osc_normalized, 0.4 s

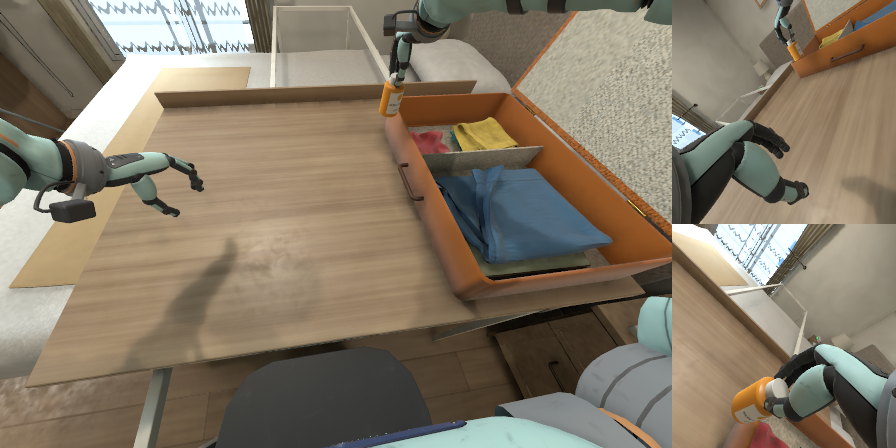R 683 -228 200, 8 0 -100, 99 -9 9, 21, tips 13 21 104, 19 55 105, 4 55 105. L 454 201 124, 1 -17 -99, -85 52 -10, 44, tips 12 -11 105, 18 -67 105, 4 -68 105. Base. Head -9 46. Camera 170 -11 429, 54 -10 -84, -15 -99 3

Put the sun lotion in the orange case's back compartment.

[0.108, -0.357, -0.007, 0.000, 0.000, 0.000, 0.85, 0.000, 0.000, 0.000, 0.000, 0.000, 0.000, 0.000, 0.000, 0.000, 0.000, -0.002, 0.000, 0.000, 0.000, 0.000, -0.09, 0.000, 0.000, 0.000, 0.000, 0.000, 0.000, 0.000, 0.000, 0.000, 0.000, 0.000, 0.000, 0.000, 0.000]
